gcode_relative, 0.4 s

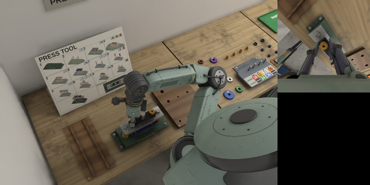R 499 25 1005, -1 0 -100, 69 -72 -1, 30. Base. Camera 135 382 1931, 40 -41 -82, -65 -76 6

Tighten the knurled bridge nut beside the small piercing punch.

G91 G1 X0.0 Y-0.4 Z0.0 A0.0 B0.0 C0.2 S19.5
